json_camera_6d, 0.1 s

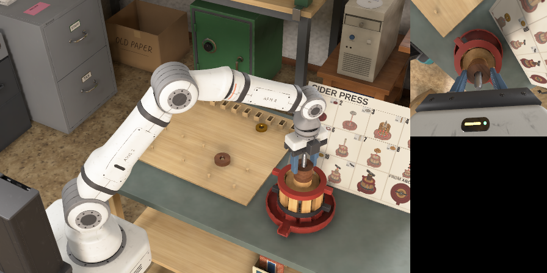R 281 81 1604, 5 76 65, 89 -32 31, 53. Base. Camera 1303, -5 -76 -65
{"arm": {"position": [0.281, 0.081, 1.604], "rotation": [-0.443, -0.568, 0.694, 0.895, -0.325, 0.306], "gripper": 0.053}, "base": [0.000, 0.000, 0.000]}

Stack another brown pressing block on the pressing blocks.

{"arm": {"position": [0.281, 0.081, 1.605], "rotation": [-0.443, -0.561, 0.699, 0.895, -0.324, 0.307], "gripper": 0.068}, "base": [0.000, 0.000, 0.000]}
